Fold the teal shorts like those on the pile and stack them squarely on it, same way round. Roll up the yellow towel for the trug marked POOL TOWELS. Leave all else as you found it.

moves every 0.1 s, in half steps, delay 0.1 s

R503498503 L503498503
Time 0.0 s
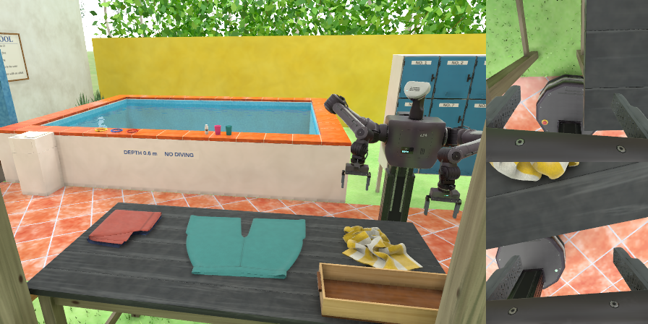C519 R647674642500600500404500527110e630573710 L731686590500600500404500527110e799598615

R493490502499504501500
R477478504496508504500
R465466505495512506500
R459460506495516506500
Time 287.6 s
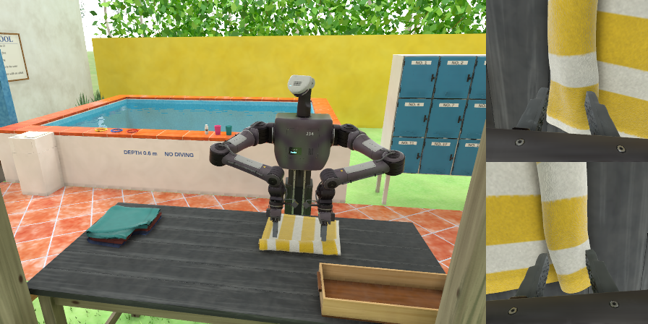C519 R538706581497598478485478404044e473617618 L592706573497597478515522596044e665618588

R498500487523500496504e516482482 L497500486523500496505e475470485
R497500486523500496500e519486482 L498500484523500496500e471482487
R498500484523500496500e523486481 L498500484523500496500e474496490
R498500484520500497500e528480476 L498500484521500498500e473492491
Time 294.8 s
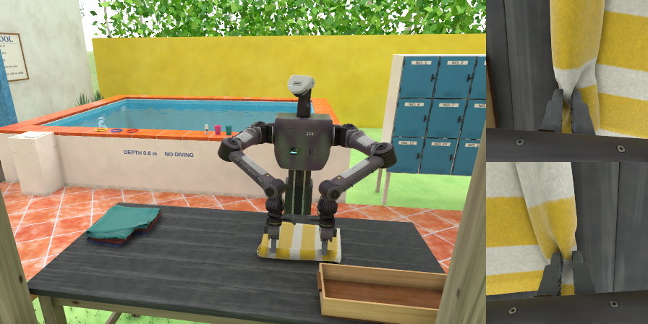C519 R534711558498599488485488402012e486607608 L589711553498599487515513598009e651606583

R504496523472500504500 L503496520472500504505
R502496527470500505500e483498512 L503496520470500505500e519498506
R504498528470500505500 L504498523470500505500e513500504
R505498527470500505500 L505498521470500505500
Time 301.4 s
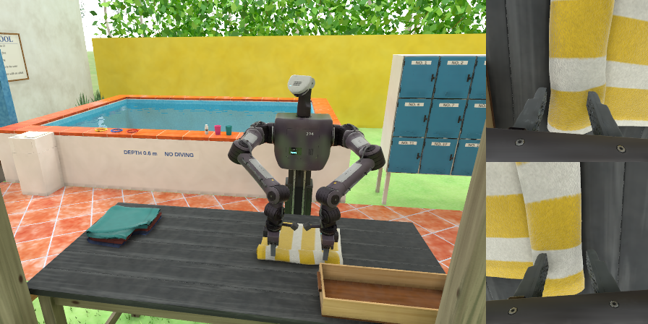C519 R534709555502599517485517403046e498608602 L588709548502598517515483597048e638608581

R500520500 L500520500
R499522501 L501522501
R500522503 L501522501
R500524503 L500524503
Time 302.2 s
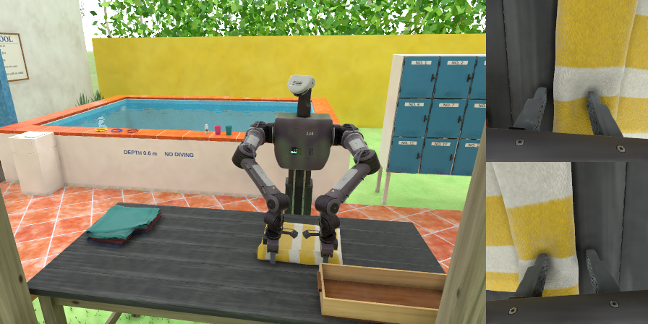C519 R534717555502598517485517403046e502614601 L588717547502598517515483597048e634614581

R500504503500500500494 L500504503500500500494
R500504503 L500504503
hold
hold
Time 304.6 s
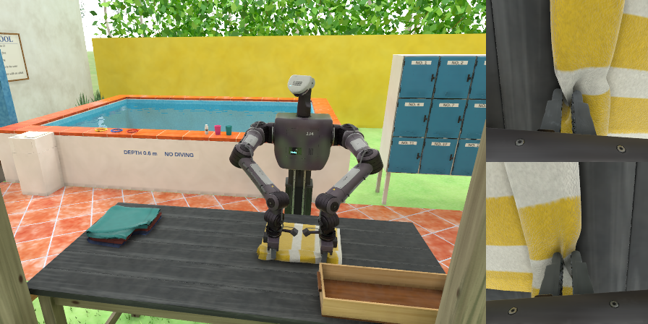C519 R534717557503599517485517403008e499613602 L588717550502599517515483597010e637613581

R495494485492500503500 L500494489490500502497
R495494482490500502500 L500494486490500502500
R495496482490500502497 L500496486490500502500
R495494485490500502500 L498494487490500502500
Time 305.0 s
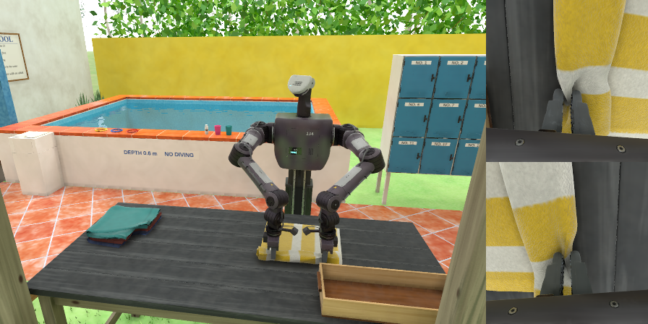C519 R534716553502599510485511402007e498612603 L588715547501599511515489598009e639612581

R498486496486500503500e485484505 L500484497487500502500
R500478508483500503500 L502476507482500502500e530480500
R501476517480500503500 L503476514480500503500e535478503
R502478518479500502500 L503478517480500503500
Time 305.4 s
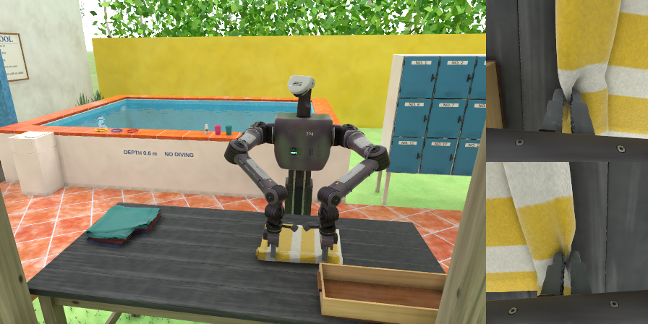C519 R533712553500600500485500401007e493609604 L588712547500600499515501599008e644609581

R502484518477500504500 L503484520479500502500
R502490518477502504500 L503490520477500504500
R504492523477500504500 L503494520477500504500
R504494525477500504500 L504494523477500504497
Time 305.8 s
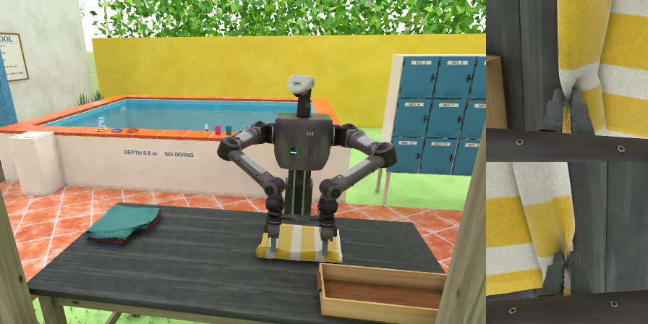C519 R534709557498599483485483403007e485606608 L589709551497599483515517597008e652606583

R504496525476500505500 L504494525476500505500
R505498527476500505500 L507496525475500504500
R505500530475500504500 L504500525475500504500
R502502530475500504500 L504502525475500504500
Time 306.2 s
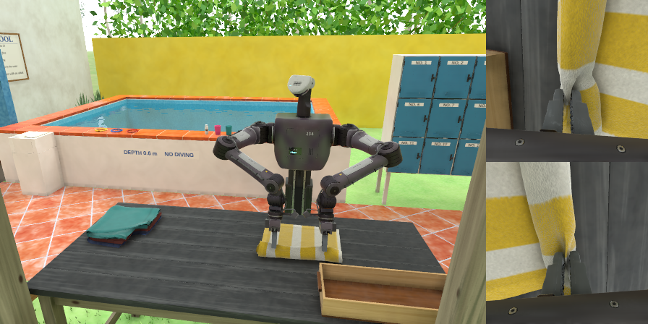C519 R535709562495594466486466407006e480606612 L590708555495594466514535593008e658606584

R502504530475500504500e492508506 L505504527475500504500
R505504530475500504500e499508501 L504504528475500504500
R505504530476500505500 L504506528477500504500e497512500
R505506530477500504500 L504506528477500504500e493512499
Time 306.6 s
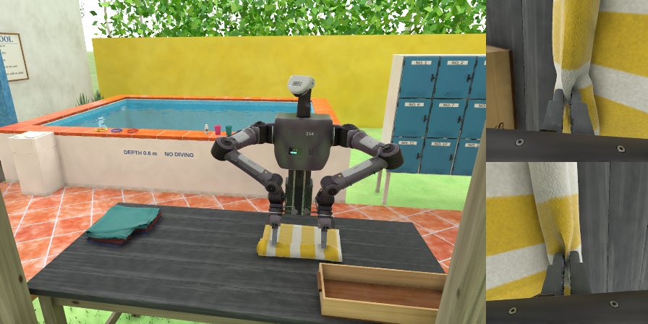C519 R536710568492586449487448415006e477608613 L590709561492586449513552585008e660609585

R505510530476500502500 L505508527475500504500
R505514530477500504500 L505512527475500504500
R504514525479500505500 L504514525477500504500
R504516525480500503500 L504516523482500502500
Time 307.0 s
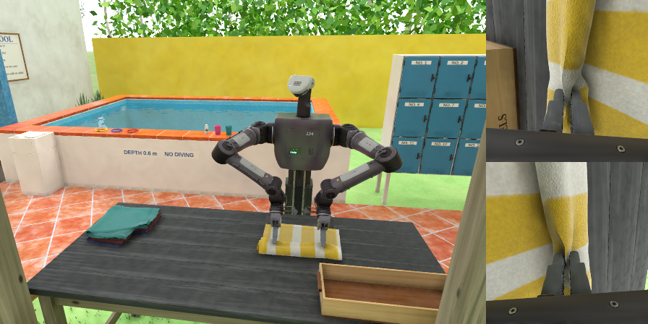C519 R537712574490576435488435425006e478612613 L591712567490575435511566574008e659612585

R502518521482500502500 L503520520484500502500
R503520517486500503500 L502522516486500503500
R502514510493500502500 L502512510
L502504504
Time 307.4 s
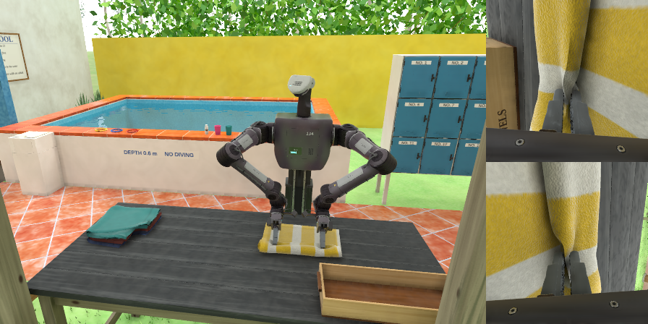C519 R538716578489567427490426434007e484614609 L592716570488567427510574566008e652614583

R499502501500500500500
hold
hold
R499502504501500501508 L500502503501500499508
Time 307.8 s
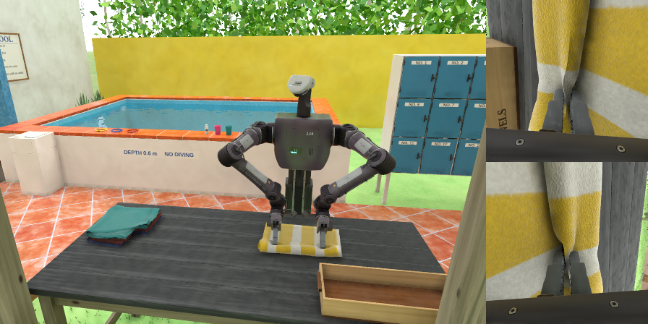C519 R538716578489566426490425434007e486614609 L592716570488567426510575566008e650614583

R499502504503500500515 L500502503501500499515
R499500501 L501500501
R499498499500500500516 L501498499500500500516
R499496499 L500494497500500500500
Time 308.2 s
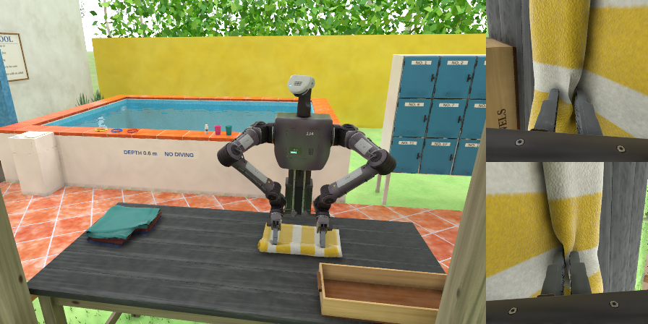C519 R538716579489567426490426434013e485614609 L592716570489567426510575566024e651615583

R500492497500502500503 L499494499
hold
R500498503 L500496503
R502498516 L502496516
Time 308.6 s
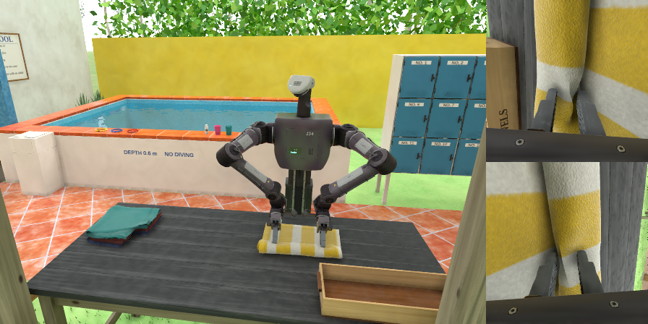C519 R537715578488567426489426434023e484615610 L592715570489567427510574566024e651614583

R505496527503500500500 L504496528501500499500
R507496531 L505496532504500498500
R507494531507500498503 L504494531506500500504
R507484528516498498500 L501484528514500500500
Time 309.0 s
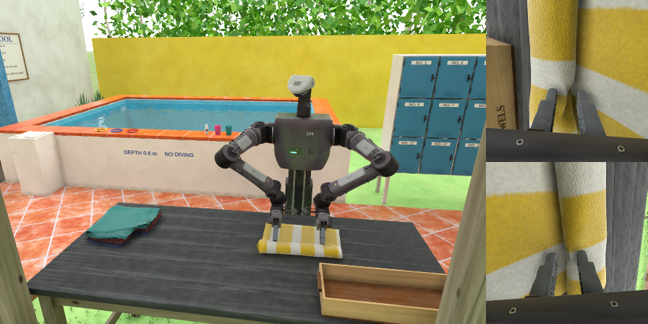C519 R538715583489568428489427433023e482617611 L593714575489568428511573568024e655617585

R506474522523498496506e440544561 L499474521523500496507e581548543
R502470510524500495500e450552565 L502470510525500496500
R499470499525500496503e475544545 L501472499525500496503
R497472492524500498500e496524516 L500472492524500495500e509526514
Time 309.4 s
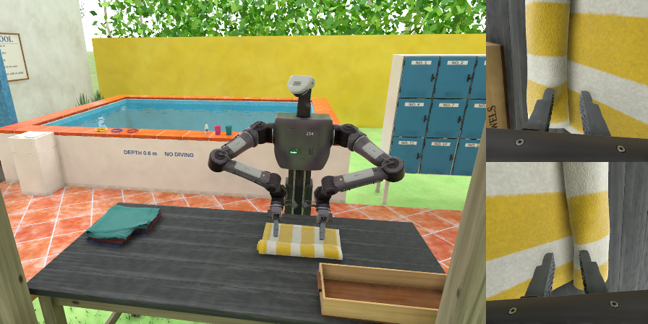C519 R539710587491580440488440421032e471626623 L593709579490580441512560579034e669627593

R497474489524502498504e505498491 L498472487524500495503
R497476489525500496500e506476481 L500476489525500496500e490478488
R498478487525500496503e506460476 L498478487525500496503e488460478
R500486489525500496500e508456474 L500486489527500495500e487456479
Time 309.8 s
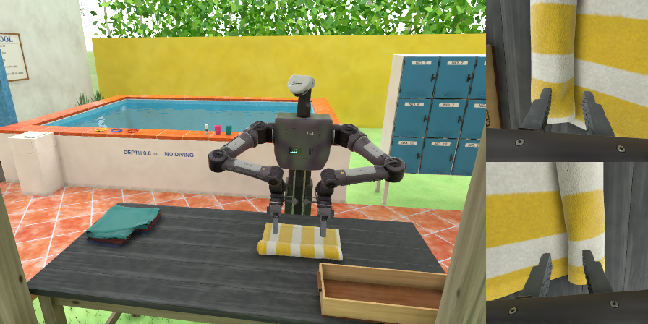C519 R538704584494590457486457411039e471627624 L593704576493590457514543589040e669628593

R498492487525500496503e509458478 L497492489527500495503e485460481
R497496486528500496500e511462480 L497498486525500496500e482464484
R498498482527500495500e515466478 L497500480525500496500e481466485
R498500479525500496500e518468478 L496500477525500496500e475466482
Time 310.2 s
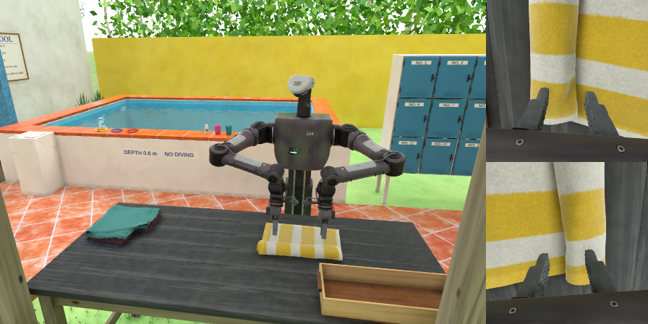C519 R538703581496597476485476404042e472617619 L592703573496597476515524596043e666619589

R496500477525500496505e522470477 L496500477524500495505e473468483
R498500476523500496500e526472475 L495500476523500496500e468472484
R496500475523500496500e530474474 L496500475523500496500e463474484
R496502475523500496500e536478473 L498502473523500496500e458474483
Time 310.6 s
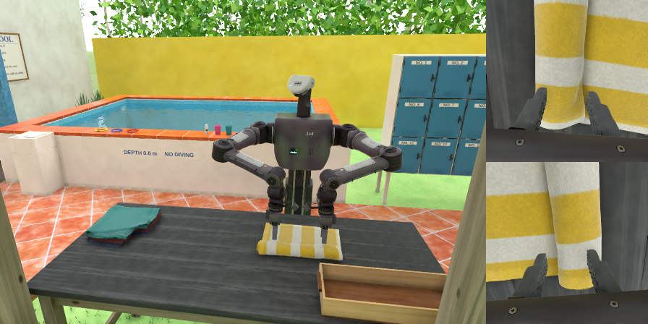C519 R537703575499600495485495401047e477611614 L591703567499600494515506599048e661612586

R496502475521500495504e539478473 L496502472521500498504e454478482
R496502475520500497500e543480472 L496502472520500497500e450480486
R495502476517500497500e544482473 L495502476517500497500e451486487
R497502486510500498500 L498500487510500498500e467492491
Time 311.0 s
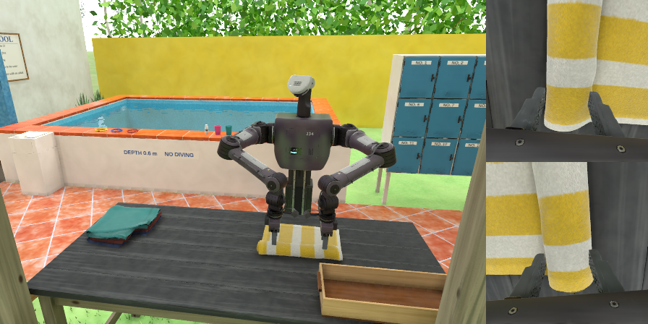C519 R536704569502599511485511402051e485605608 L590704560502599511515489598052e651606583

hold
hold
L500498503
R500498503
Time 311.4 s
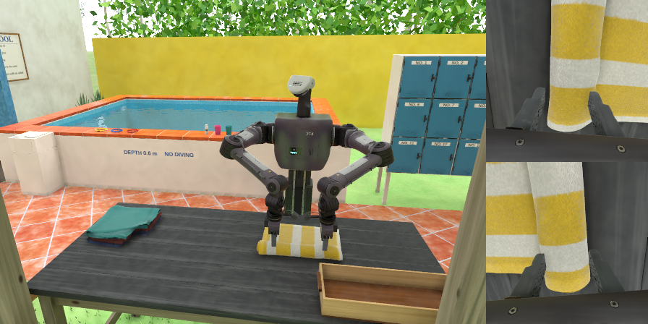C519 R536704567503599514485514402051e488604607 L590704559502599514515486598052e648605582

R500500500 L500502500501500501500
R500506494508500500500 L501508499508500500500e477498492
R498514490516500498497 L501512499514500497497e457496493
R500518489516500498500 L498516496514500497500e453506494
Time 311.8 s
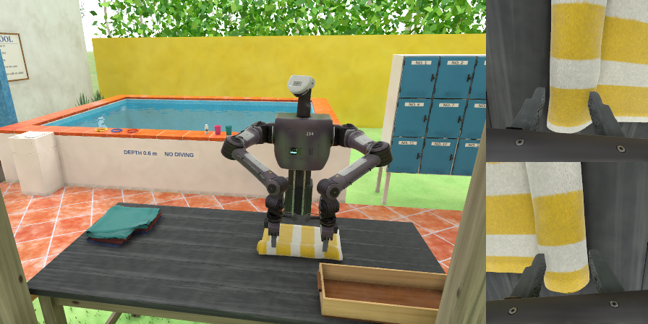C519 R536705566503598518485518403051e490605606 L590705559503598518515482597052e646605582

R498518490513500498500e547512481 L500518497514500497500e456514494
R500518494510500498500 L500518500511500500500
R500516497507500498500 L500516503508500500500
R500518503 L502518504
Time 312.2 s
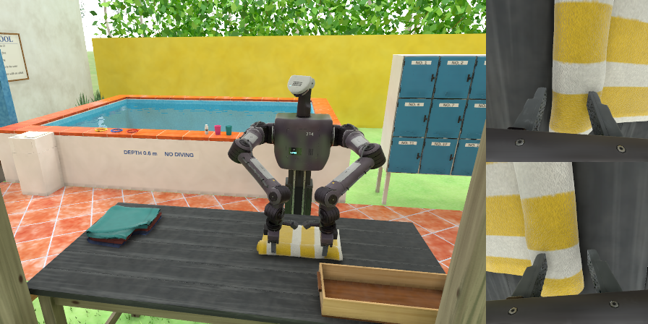C519 R535710564504596528485528405048e498607602 L590710557504596528515472595049e638607581

R499518501 L500520503
R500520503500500500500 L501522501
R500524503 L500522503
R500526503 L500524503
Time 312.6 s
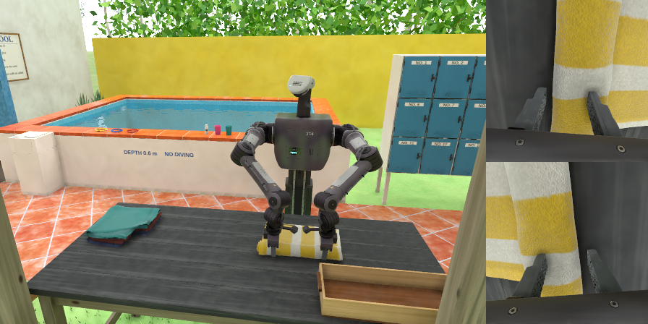C519 R535714564505596529485529406048e501610602 L590714558504596529515471594049e636610581

R500524503 L500524503
R500516503500500500500 L502518504
hold
R501506501499500501494 L500506503500500500494
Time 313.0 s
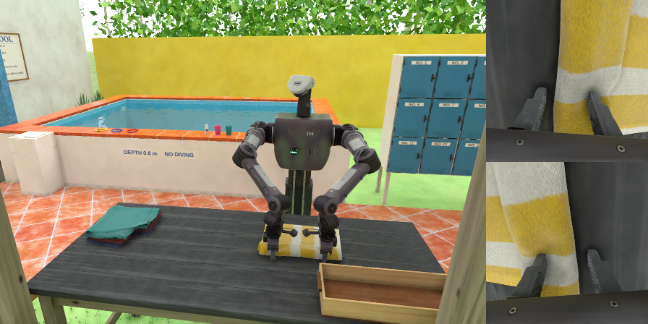C519 R535718564505595530485530406049e503613601 L590718557504596529515471594049e634612581

hold
hold
hold
R499506501497500500497
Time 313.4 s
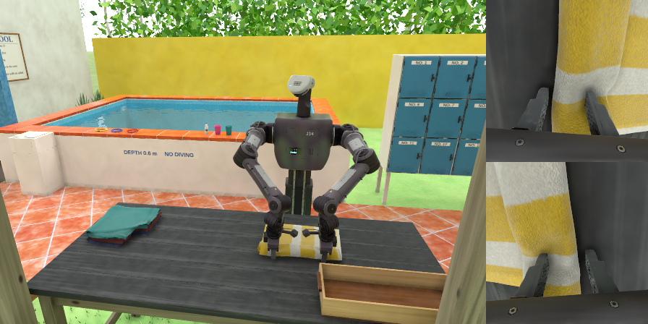C519 R535718564504595530485530406043e504613601 L590718558505595530515470594043e633613581

R500506500
R500506500497500500494 L501506501497500500494
R500506503 L502504504
R500504503497500500494 L502504504497500500494
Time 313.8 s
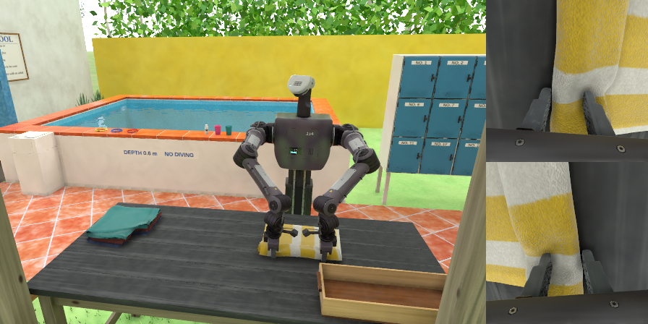C519 R535718564505595530486530406036e504613601 L590717558505595530515470594038e633613581

R500504506 L502504507
R500504506497500500494 L502504507497498500494
R500504508 L503504508
R500504508497502500494 L503504508499500501494
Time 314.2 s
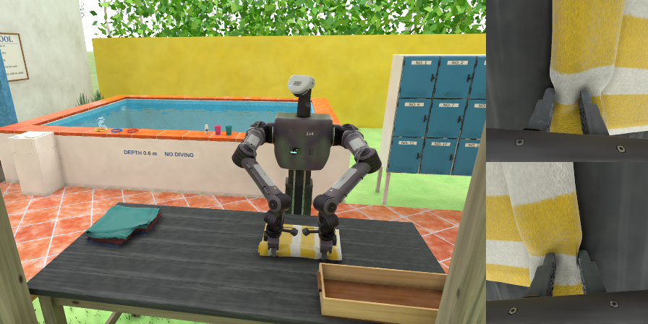C519 R536717565505595530486530406027e502613601 L590717559505596529514471594029e635612581

R500504508 L502504510
R500506511499500501494 L503504511500500500494
R500504511 L503504511
R500506511500500500494 L503506511499500499494
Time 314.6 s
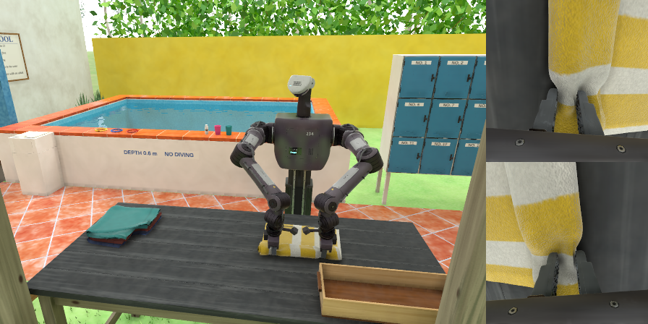C519 R536716566504596529485529406020e500612602 L590716560504596529515471594022e637612581

hold
L502506507500500500494
hold
R499506507500498500494
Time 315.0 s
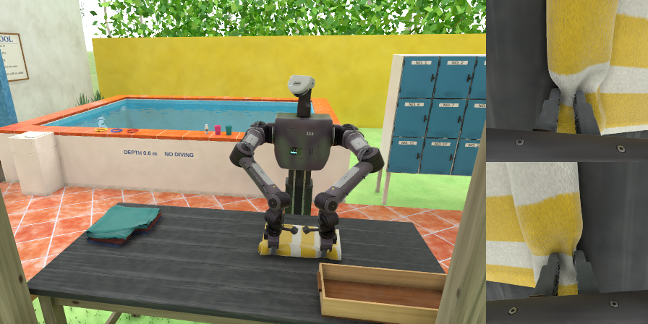C519 R536716566505596529485529406018e500612602 L590716560504596528515471595017e637611581

hold
L502508507501500499494
hold
R497508506501500501494
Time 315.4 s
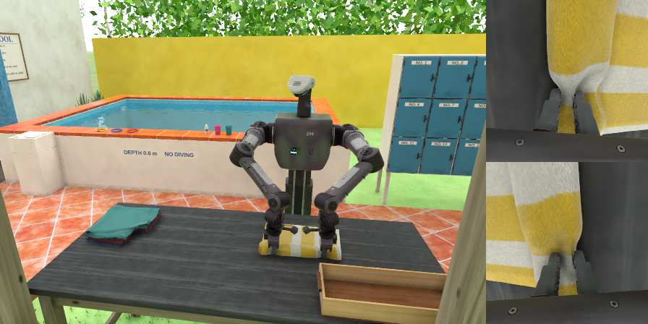C519 R536716567505596529486529405016e499612602 L590716560504596529515471595015e637611581

hold
R499508507500500500500 L500508506500500500495
L500508506500500500504
hold
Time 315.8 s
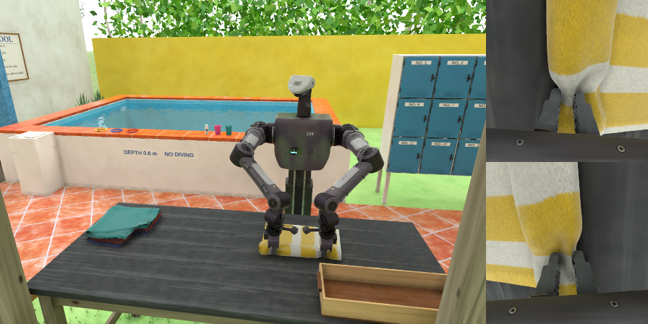C519 R536716567505596529485529406016e499612602 L590716560504596529515471594015e637611581

R499508504
R497504494496500502500 L498504496496500502500
R495500485492500503500 L498500484490500502500
R495500473487498502500 L496500475487500502500
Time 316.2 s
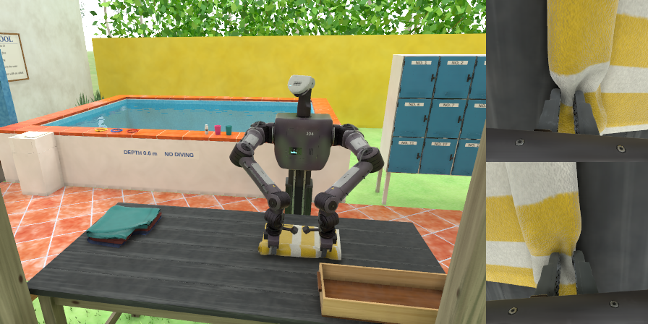C519 R536716565504596527485527405015e499612602 L590716560504596527515472595015e637611581

R495500468487498502504 L496500469487500502500
R492500465486500503500 L495500468484500502500
R493500466484500502500 L495498468484500502500
R495498468484500502500 L496498466484498502500
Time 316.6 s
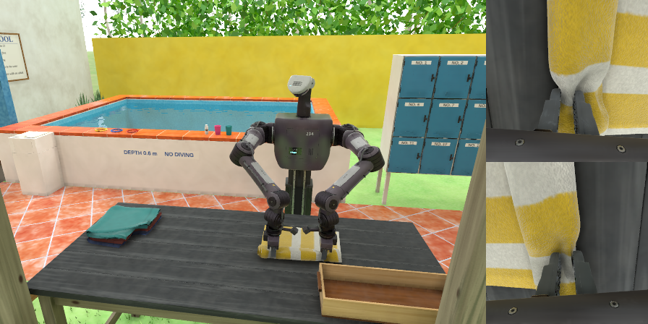C519 R535716559503598519485519403014e500611602 L589715553503598518516481597015e638610581

R495498468486500503504 L495498468484498502500
R493498469486500503500 L498498470487500502504
R493496475487500502500 L499496475487500502500
R497488489484500502500e485482505 L500488489484500502500
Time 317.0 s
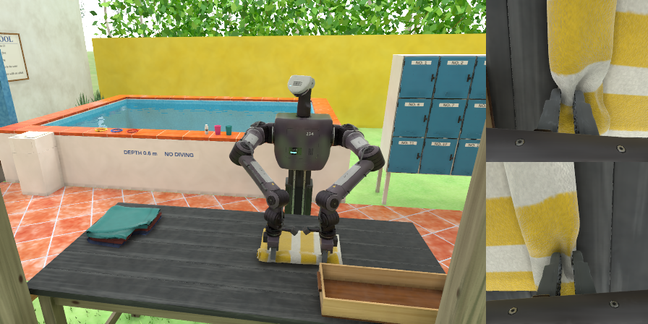C519 R533715552501600509485510402013e499610602 L588715547502600510516490598014e638610581

R500478506480500503504e466476510 L502478504480500503500e533476500
R502476516480500503500 L503474514479500505500
R502478518480500503504 L503478517480500503500
R501484520477500504500 L503484517479500502504
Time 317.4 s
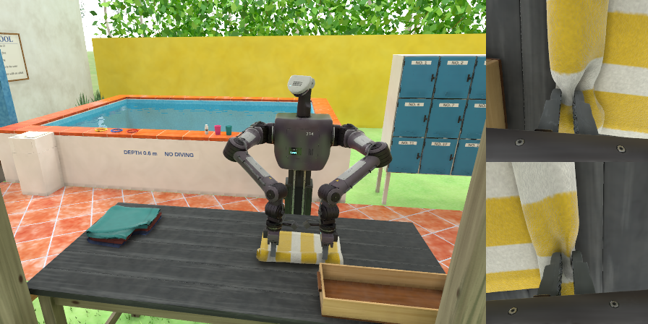C519 R534711553499600496485496401011e492606604 L588711547499600496516504599014e645605581

R502490521477500504500 L503488517477500504500
R504492523477500504500 L503492520477500504500
R504492525477500504500 L504494523477500504500
R504494528477500504500 L504494525476500505500
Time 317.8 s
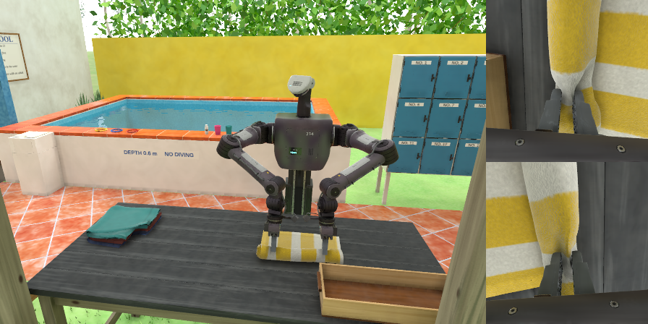C519 R534709557497598479485479403011e484604609 L589709551497598479515521597013e652603583

R504496528475500504500 L504496525475500504500
R504500528475500504500 L505500527475498504500
R504502531476500505500e493504502 L505502527476500502500
R504504531476500505500e497508503 L505502527476500502500
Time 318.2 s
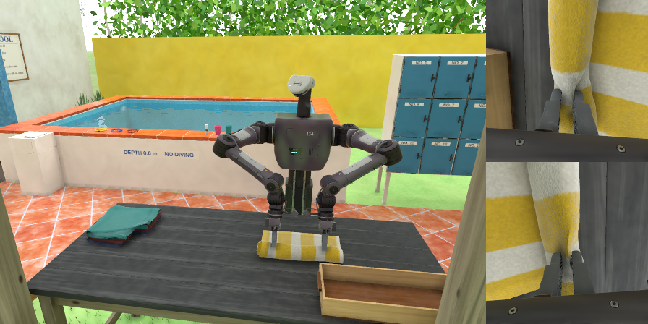C519 R535708563494592461486461409011e479604612 L590708557494592461514539591013e657604584

R505504530475500504500e499510501 L505504527476500505500
R504506531475500504500 L504506528476500505500
R505506532477500504504 L504506528475500504500
R507510531477500504500 L504510528476500502500
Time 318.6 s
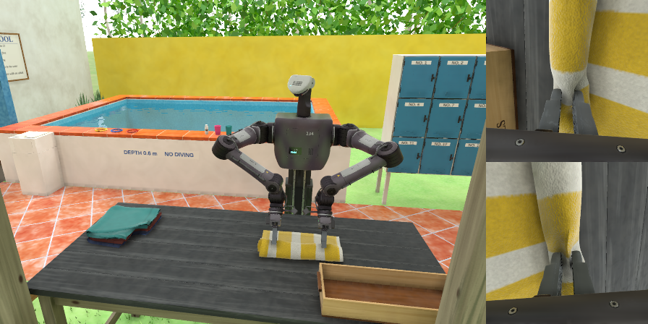C519 R536710570492583445487445418011e479606612 L591709562491583445513555582013e658606585

R505512530477500504500 L504512528477500504500
R504514528477500504500 L504514525479500505500
R504518525480500503500 L504516523480500503500
R504520523483500503500 L503520520484500502500
